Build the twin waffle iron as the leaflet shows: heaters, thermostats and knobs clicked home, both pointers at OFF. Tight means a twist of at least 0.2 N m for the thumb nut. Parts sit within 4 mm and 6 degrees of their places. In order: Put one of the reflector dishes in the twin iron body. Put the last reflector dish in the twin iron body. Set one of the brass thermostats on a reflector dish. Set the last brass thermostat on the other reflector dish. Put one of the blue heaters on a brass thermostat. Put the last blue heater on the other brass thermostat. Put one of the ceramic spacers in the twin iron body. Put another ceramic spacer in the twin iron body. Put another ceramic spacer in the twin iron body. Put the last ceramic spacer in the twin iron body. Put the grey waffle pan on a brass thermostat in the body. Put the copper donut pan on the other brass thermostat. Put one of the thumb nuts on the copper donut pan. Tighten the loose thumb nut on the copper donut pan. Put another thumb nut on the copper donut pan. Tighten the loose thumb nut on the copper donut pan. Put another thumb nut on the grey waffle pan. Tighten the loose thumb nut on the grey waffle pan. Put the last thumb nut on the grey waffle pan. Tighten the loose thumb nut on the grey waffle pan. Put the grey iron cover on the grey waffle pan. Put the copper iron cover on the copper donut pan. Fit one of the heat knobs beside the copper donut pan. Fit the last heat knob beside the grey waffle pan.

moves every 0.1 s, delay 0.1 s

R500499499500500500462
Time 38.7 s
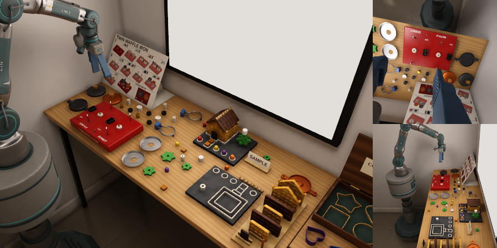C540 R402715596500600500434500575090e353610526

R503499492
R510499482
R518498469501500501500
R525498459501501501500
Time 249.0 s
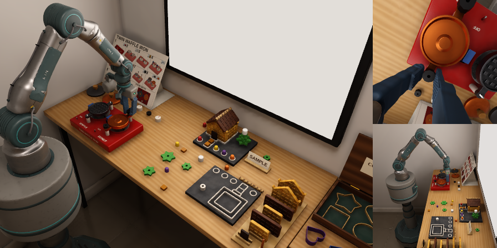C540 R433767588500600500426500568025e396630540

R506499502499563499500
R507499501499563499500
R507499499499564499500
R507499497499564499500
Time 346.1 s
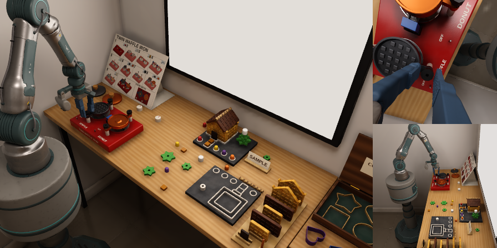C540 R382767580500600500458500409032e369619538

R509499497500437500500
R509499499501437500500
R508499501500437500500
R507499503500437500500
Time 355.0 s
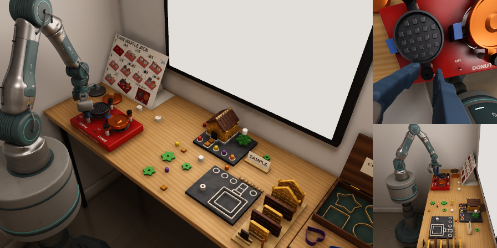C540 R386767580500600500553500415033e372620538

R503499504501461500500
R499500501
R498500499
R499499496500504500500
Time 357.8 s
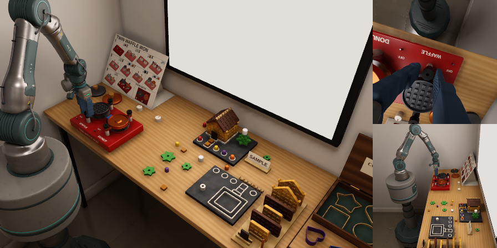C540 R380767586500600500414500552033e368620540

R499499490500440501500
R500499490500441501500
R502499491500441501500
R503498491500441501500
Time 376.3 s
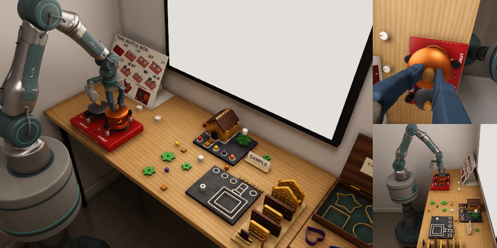C540 R421753571499600500421499438026e385615524

R500508495
R500502498
hold
hold
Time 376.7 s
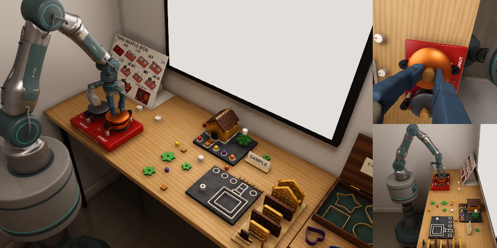C540 R421756570499600499421499438026e386616525

hold
R499502500500501499500
R499507500500501498500
R498510500
R499509499
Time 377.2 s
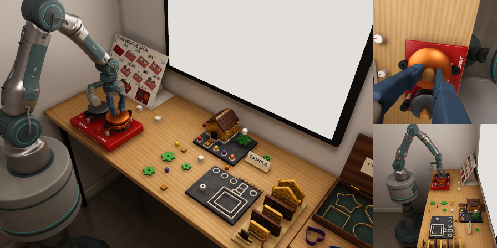C540 R421758571501600499421500439026e386617527

R499507499
R500505499
R500504499
R499503499
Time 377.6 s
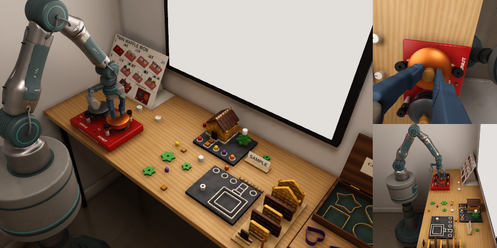C540 R421762571501600499421500439026e388619529

R499501499
hold
hold
R500499499500500500510
R500499499500500500509
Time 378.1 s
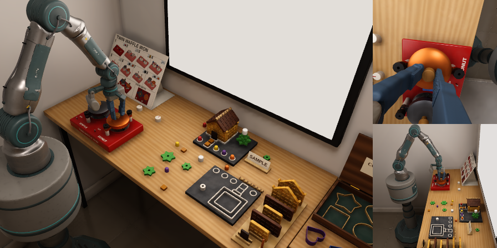C540 R421763571501600499421500439026e388619529

hold
hold
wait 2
R499499498
R498496498
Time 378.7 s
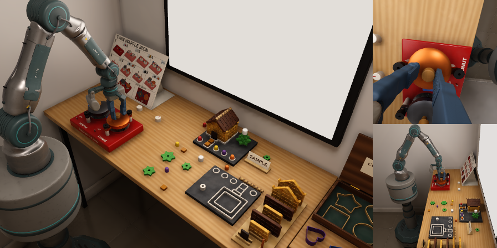C540 R421763571501600499421500439035e388619529

R498486498
R501476500
R516475509
R534481519
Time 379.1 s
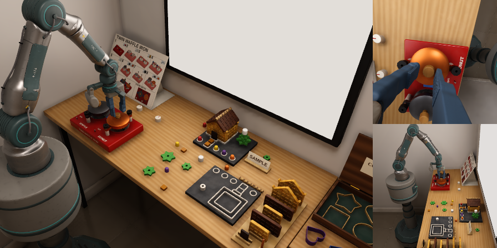C540 R422755572501600500421500439035e386617526

R546490527500500500500
R549496529500500500504
R549499529501500500500
R548502528
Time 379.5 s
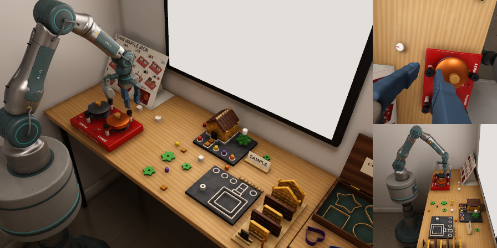C540 R442753583500600499421499439039e395624531

R547510527
R544518526
R538530522
R529538517
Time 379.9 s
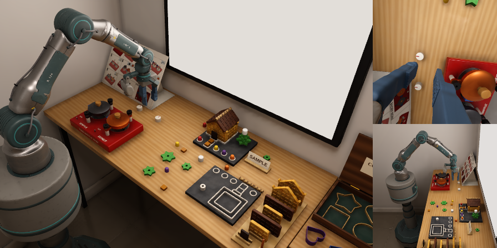C540 R460760594500600499421499439039e407638540

R518540511501499499500
R509536506
R503528502
R501520500
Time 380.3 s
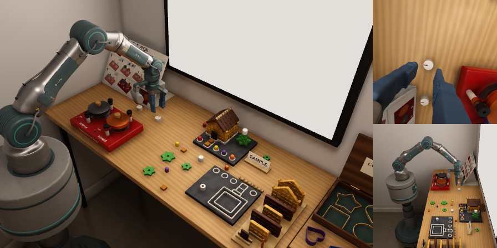C540 R465775597500600500421500438039e414649545

R500509499
R499503499
hold
hold
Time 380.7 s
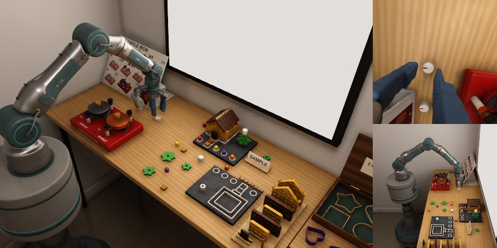C540 R465778597500600500421500438039e415651546

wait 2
R499504500
R499511500500500501500
R499518500
R500521500
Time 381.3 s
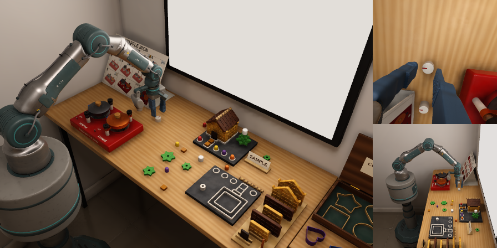C540 R465781597500600500421500438039e416654547

R500519499
R500514499
R499506499
R499501499
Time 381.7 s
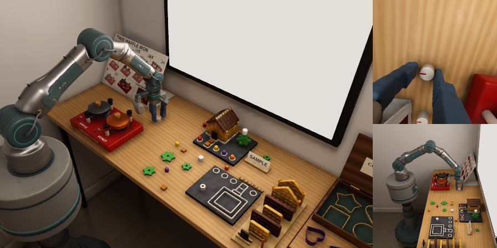C540 R465788597499600500421499438039e417658549

hold
R500498499500500500478
hold
R499499499
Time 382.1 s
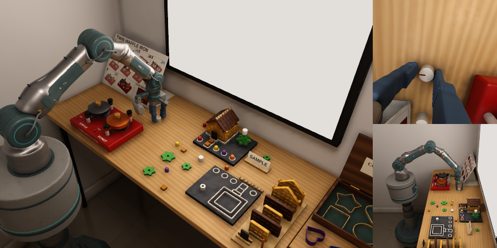C540 R466788597499600500421499438031e417658549

R499499499
hold
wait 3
R499487499
R498473500
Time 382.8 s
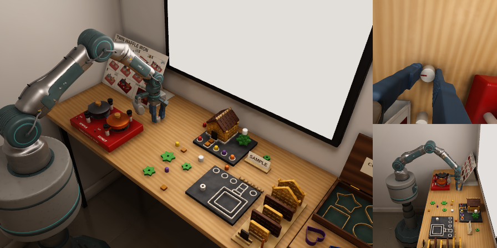C540 R465788597499600500421499438029e417657548

R493456501
R483450502
R470451505
R458459507
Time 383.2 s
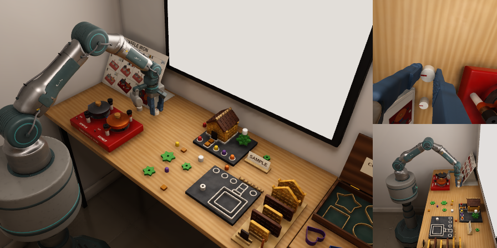C540 R461772598500600500421500438029e409644545

R450470505
R445477502
R442484497500501501500
R441489492
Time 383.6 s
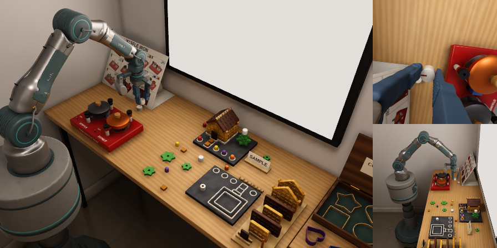C540 R441760600500600500421500438029e396632542

R443494484
R445496477
R448499470
R451501464499500501500
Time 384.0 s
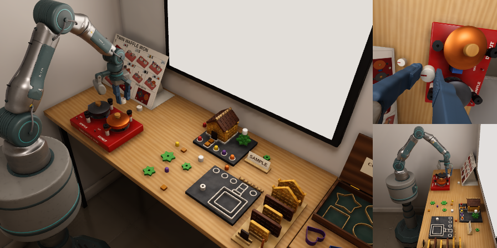C540 R418758594500600500421500439029e384623537

R456504459
R461506455
R466510453
R472514453
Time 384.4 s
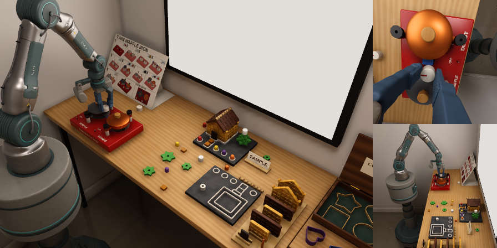C540 R401761578500600500421500439029e377616531

R479519460
R486521470
R492520483
R496516492
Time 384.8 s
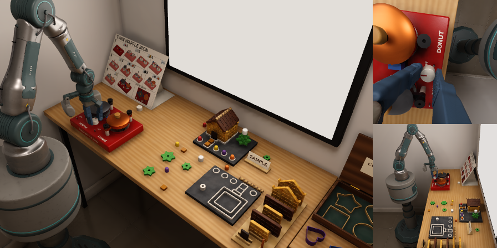C540 R393769564499600500421499439029e378617532

R499509497
R500503499
hold
hold
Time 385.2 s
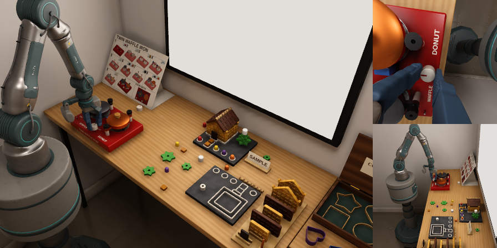C540 R393772563499600499421499439029e379619534

R499501499500501501500
R500504499
R500506499
R500505499
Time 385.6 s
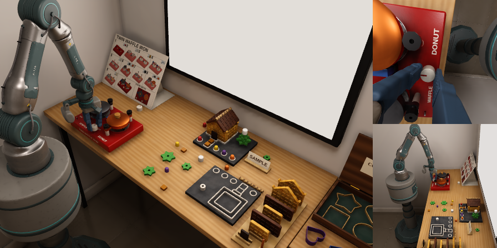C540 R393774563498600499420498440029e380620536

R499505499
R499504499
R500503499
hold
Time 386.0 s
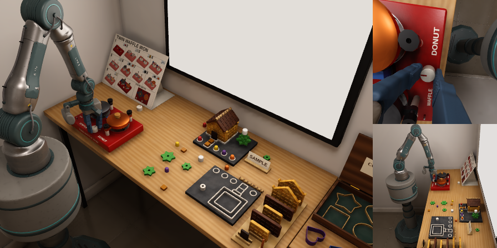C540 R392776563498600499420498440029e380621537

hold
hold
R500502499
R500506499
R500508499
